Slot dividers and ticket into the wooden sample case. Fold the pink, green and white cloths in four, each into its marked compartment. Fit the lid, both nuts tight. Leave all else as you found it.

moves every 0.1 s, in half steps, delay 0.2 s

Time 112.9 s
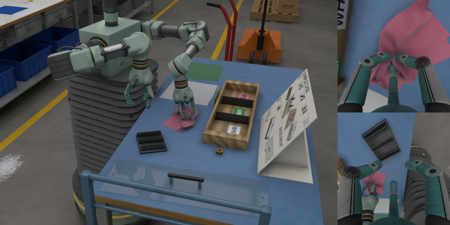C529 R475665564500600500431500572055t500464647i531518647m469518647e411615539 L522703604517598494426509434011t500512646i512494647m488491646e537626670

Lt500496500i494503499m503504500
Lt500496500i494503499m502503500
L499508504t500494497i490506494m508507495
Lt500482489i475514481m522515483
L499508504t500472480i464521466m534522469
L499500504t500470478i462523462m536523465
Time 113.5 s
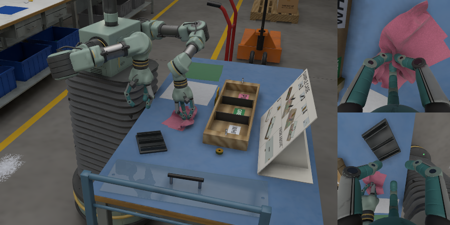C529 R475665564500600500431500572055t500464647i531518647m469518647e411615539 L522703604517598494426509434005t500509647i509495648m491492647e537626670

L499490504m535522466
L499478504m534522467
L499466504
L499454504i462522463
L499450504
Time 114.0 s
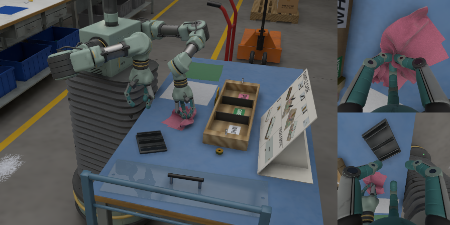C529 R475665564500600500431500572055t500464647i531518647m469518647e411615539 L522702604517598495426509434002t500508646i508495647m493494645e537625670

L498460502
hold
hold
hold
hold
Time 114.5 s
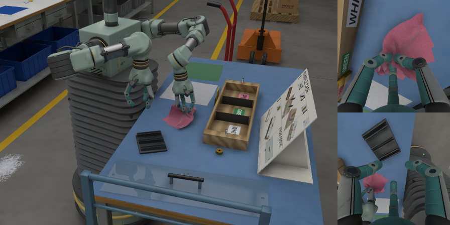C529 R475665564500600500431500572055t500464647i531518647m469518647e411615539 L522695604517598495426509434002t500508646i508495647m493494645e536620672

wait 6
L498486502
L498472502
L498446502
L499426504
L500408502
L499402506500498500500
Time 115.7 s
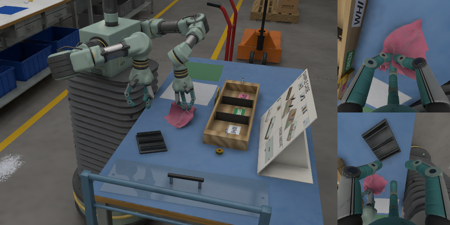C529 R475665564500600500431500572055t500464647i531518647m469518647e411615539 L522690604517598495426509434002t500508646i508495647m493494645e536617672

L504410518500490500500
L510426535498478500500e503462530
L522452563498460500500e521478551
L533474587496442499500
L540490608496428499500
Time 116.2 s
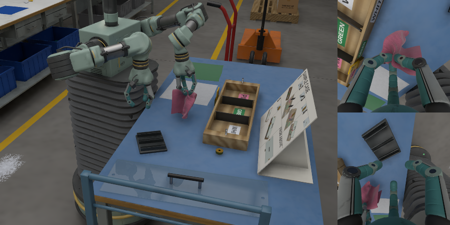C529 R475665564500600500431500572055t500464647i531518647m469518647e411615539 L523672607517598495431509428002t500508646i508495647m493494645e534606676

L542500618496422499500
R498498502 L543504622496418499500
L543506622496418499500
L543504622496418499500
L546504623495418497500
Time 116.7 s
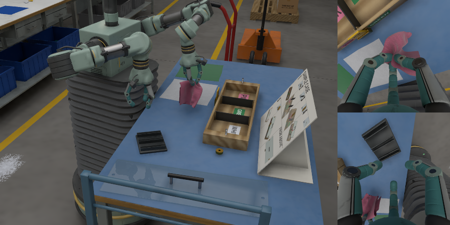C529 R475665564500600500431500572055t500464647i531518647m469518647e410615539 L532671632518598502481505402002t500508646i508496647m493494645e543604697

L546504623495418497500
L545506621497416497500
L545506619497418497500
L547508612497422497500
L555512590499436496500
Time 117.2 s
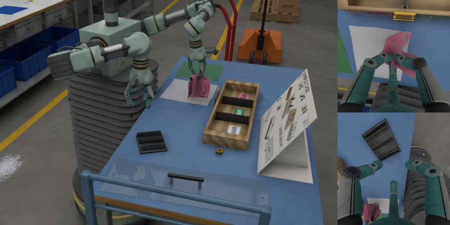C529 R475665564500600500431500572055t500464647i531518647m469518647e410615539 L542673656517598509539502408002t500508646i508496647m493494645e548607719

L565518561499450496500
L575526524499470496500
L585530498
L592532480499496496500
L592530473499500496500
